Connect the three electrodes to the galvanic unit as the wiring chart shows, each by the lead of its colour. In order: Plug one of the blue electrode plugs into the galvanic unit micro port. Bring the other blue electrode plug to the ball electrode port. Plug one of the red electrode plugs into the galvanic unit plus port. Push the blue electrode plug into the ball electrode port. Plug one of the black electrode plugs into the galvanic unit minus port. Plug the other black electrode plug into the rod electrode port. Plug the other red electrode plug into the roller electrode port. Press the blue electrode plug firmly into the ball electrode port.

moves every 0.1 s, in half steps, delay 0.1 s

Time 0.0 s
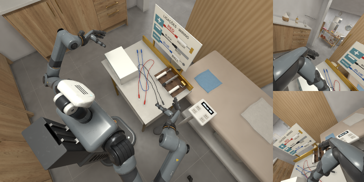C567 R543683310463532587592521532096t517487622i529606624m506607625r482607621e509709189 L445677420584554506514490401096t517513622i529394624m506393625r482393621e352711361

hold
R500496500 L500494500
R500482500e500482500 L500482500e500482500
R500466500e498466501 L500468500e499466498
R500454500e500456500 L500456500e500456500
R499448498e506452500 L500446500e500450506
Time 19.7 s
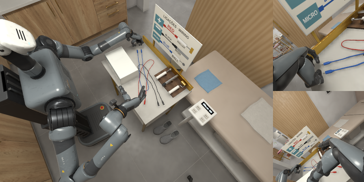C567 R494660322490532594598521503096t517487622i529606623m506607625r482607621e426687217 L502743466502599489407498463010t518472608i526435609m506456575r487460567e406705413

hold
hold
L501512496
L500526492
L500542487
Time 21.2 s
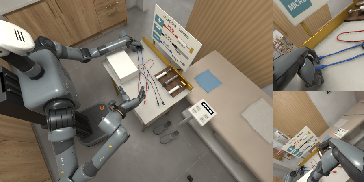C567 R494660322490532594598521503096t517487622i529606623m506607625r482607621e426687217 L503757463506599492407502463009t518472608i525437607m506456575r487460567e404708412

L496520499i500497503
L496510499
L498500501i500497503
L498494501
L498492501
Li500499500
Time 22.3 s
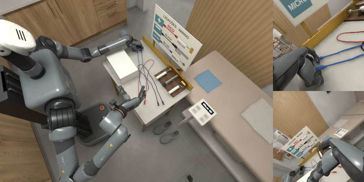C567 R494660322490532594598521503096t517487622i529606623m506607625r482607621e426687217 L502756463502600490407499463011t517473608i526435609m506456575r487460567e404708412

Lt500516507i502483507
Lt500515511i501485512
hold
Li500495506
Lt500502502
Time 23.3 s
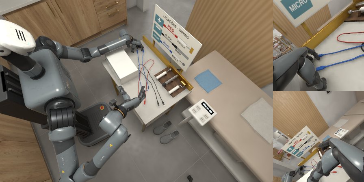C567 R494660322490532594598521503096t517487622i529606623m506607625r482607621e426687217 L502755463503600491407499463042t517494620i527414622m506456575r487460567e403708412

Lt499501500
hold
Li500501500
hold
hold
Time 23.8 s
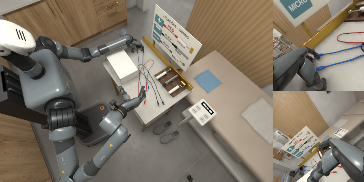C567 R494660322490532594598521503096t517487622i529606623m506607625r482607621e426687217 L503755463502600490407499463044t517494620i527412621m506456575r487460567e404707412

L493496498498500501500
L486488496497500505500i500501500
L482480495498500507500
L479480494497500509500
L484496495t501500500
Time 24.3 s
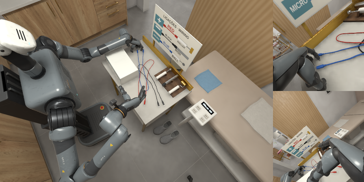C567 R494660322490532594598521503096t517487622i529606623m506607625r482607621e426687217 L500753462500599489407495463044t516495620i527413621m506456575r487460567e403708412

L493514496499500502500
L498522499
L500518500
L504510499
L504510499
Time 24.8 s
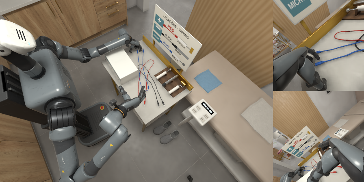C567 R494660322490532594598521503096t517487622i529606623m506607625r482607621e426687217 L498755461497599488407493463043t517495620i527414621m506456575r487460567e402709412

L511508501
L517508501i500498501
L521508502i501496501
L519508500i501495501
Li501493501
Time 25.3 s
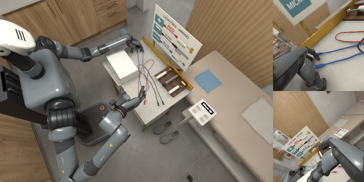C567 R494660322490532594598521503096t517487622i529606623m506607625r482607621e426687217 L501755462497599488407493463042t517495620i527417621m506456575r487460567e405707412

L504506499
L496496499i501493500
L489486499i501493500
L491486499i500499500
L496492499i500502500
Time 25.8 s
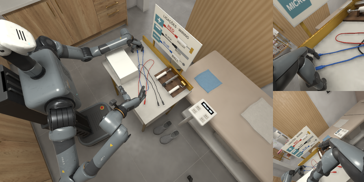C567 R495660322490532594598521503096t517487622i529606623m506607625r482607621e426687217 L501753461497599488407492463045t517495620i528410621m506456575r487460567e405707413

Li500504500
hold
Lt500497497i500504496
L501502502t500491489i500509489
L502502501t500488488i499512488
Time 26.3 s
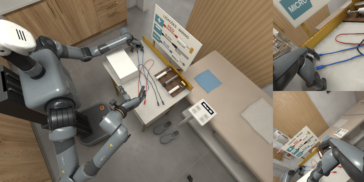C567 R494660322490532594598521503096t517487622i529606623m506607625r482607621e426687217 L501752461497599488407492463043t517494619i527414621m506456575r487460567e404707413

L502502501501500498500t500489491i499511492
L502504501t500490496i499510497
L502506501501500498500t500489499i499510499
Lt500491500i500505500
L501504502t500495500i500502500
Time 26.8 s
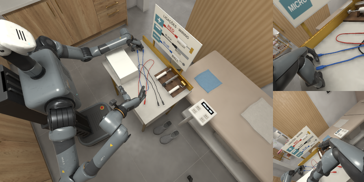C567 R494660322490532594598521503096t517487622i529606623m506607625r482607621e426687217 L502753462498599489407494463018t517478608i526431609m506456575r487460567e405707413

L501504502499500498500t500500499i499505498m500500498r500500499
L502504501501500498500t500505500i500502500m500500499r500500499
L502504501501500498500t500499500i500502500r500500499
L502504501t501497499i500503499
L501502502499500498500t501488496i499510495m500500498r500500498
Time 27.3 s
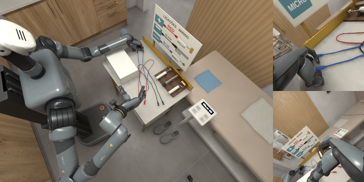C567 R494660322490532594598521503096t517487622i529606623m506607625r482607621e426687217 L502754462500599489407496463013t517476607i526436609m506456574r487460566e404707412

L502502501501500498500t500499500i500499500m500500501r500500501
L502504501501498498500t499501501i500496502
L502504501
L501504502501500498500
L501506502
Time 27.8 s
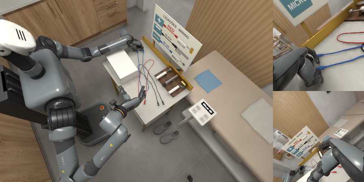C567 R494660322490532594598521503096t517487622i529606623m506607625r482607621e426687217 L503755463501599489407497462009t517471607i526436609m506456575r487460567e405707412

L500512500
L502514499
L500516500
L500514500
L500514500
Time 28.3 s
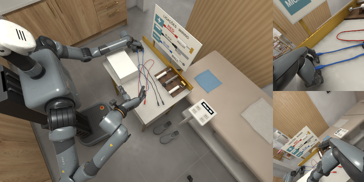C567 R494660322490532594598521503096t517487622i529606623m506607625r482607621e426687217 L503758463502599490407498463009t517472607i526435609m506456575r487460567e405707412

hold
hold
Lt500501501
hold
Lt500498501i500502501
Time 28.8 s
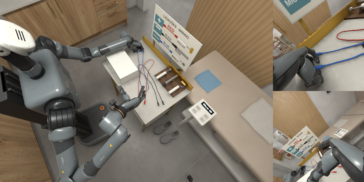C567 R494660322490532594598521503096t517487622i529606623m506607625r482607621e426687217 L503759463503600490407499463009t517472607i526436608m506456575r487460567e405707412

Lt500496501i500504501
hold
Li500505500
Li500505500
hold
Lt500503500i500504500
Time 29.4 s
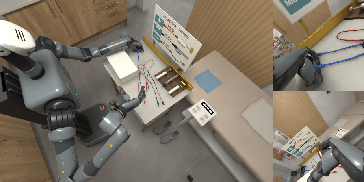C567 R494660322490532594598521503096t517487622i529606623m506607625r482607621e426687217 L503759463503600490407499463003t517469607i525441608m506456575r487460567e405707412

Lt500502500i500500501
Lt501496499i500504498m500500498r500500498
Lt501489496i499508495m500500497r500500497
Lt502485494i499511493
Lm500500497r500500497
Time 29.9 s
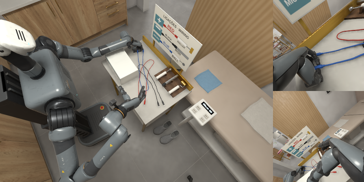C567 R494660322490532594598521503096t517487622i529606623m506607625r482607621e426687217 L503759463503600490407499463001t518468606i525445607m506456574r487460565e405707412

Lt502487495i499511494m500500497r500500497
Lt503487496m500500497
Lm500500497r500500497
L496510501498502501500m500500497r500500497
L492504502498508501500
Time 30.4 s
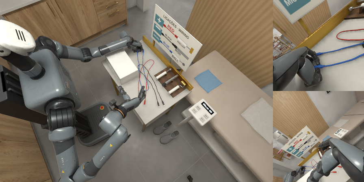C567 R494660322490532594598521503096t517487622i529606623m506607625r482607621e426687217 L503759463503600490407499463000t516466606i525446607m506456569r487460561e405707412

L485500507499516502500m500500497r500499497
L478496511500524500500
L472492511500532500500
L474492510500534500500i499512492m500499498r500499499
L480494510499534498500
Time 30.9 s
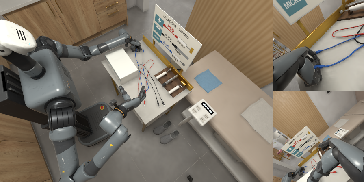C567 R494660322490532594598521503096t517487622i529606623m506607625r482607621e426687217 L499758464500599490402498479000t516465606i525445608m506456565r487459557e402706416

L480496510498536501500
L478498509498536501500
L476500510498536501500
L478500511500534500500
L480500508500534500500
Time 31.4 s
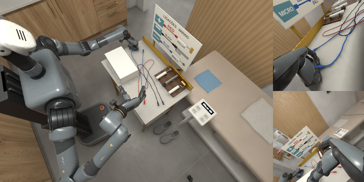C567 R494660322490532594598521503096t517487622i529606623m506607625r482607621e426687217 L493758467497599490401498513000t516465606i525445608m506455564r487458557e402701423

L481502508498534501500
L480504508498532501500
L476506510500528500500
L477510507500522500500
L483510507500518500500
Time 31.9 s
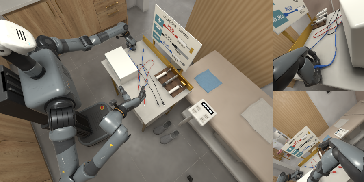C567 R495660322490532594598521503096t517487622i529606623m506607625r482607621e426687217 L487759469494599491409499542000t516465606i525445608m506455564r487458557e407693428

hold
L494510502
hold
hold
L501502502500500500500
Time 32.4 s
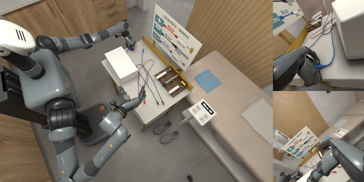C567 R494660322490532594598521503096t517487622i529606623m506607625r482607621e426687217 L485759470494599491413499549000t516465606i525445607m506455564r487458557e409690429

hold
hold
hold
L500500500
hold
hold
